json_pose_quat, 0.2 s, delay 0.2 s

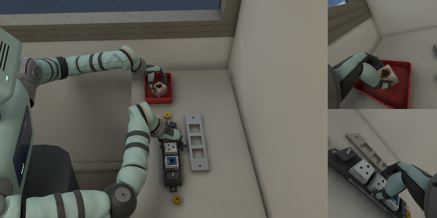R 530 120 41, 0 -2 -100, 100 -5 0, 40, tips 12 10 104, 18 62 105, 3 64 105. L 507 421 43, 25 -27 -93, -73 -68 0, 40, tips 13 -13 104, 19 -65 105, 3 -66 105. Base. Camera 445 -576 1011, 6 67 -74, 100 -8 1
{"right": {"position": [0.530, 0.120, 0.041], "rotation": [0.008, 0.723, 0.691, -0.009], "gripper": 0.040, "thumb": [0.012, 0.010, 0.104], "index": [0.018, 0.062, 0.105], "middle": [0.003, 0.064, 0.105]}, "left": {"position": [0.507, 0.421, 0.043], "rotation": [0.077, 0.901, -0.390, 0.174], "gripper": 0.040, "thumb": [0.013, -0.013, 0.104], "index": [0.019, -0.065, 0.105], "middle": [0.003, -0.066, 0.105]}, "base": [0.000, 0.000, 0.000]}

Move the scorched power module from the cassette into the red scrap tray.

{"right": {"gripper": 0.025, "thumb": [0.013, 0.027, 0.102], "index": [0.017, 0.051, 0.103], "middle": [0.004, 0.057, 0.104]}, "left": {"position": [0.507, 0.421, 0.039], "gripper": 0.026, "thumb": [0.014, -0.029, 0.102], "index": [0.018, -0.056, 0.104], "middle": [0.004, -0.060, 0.104]}}
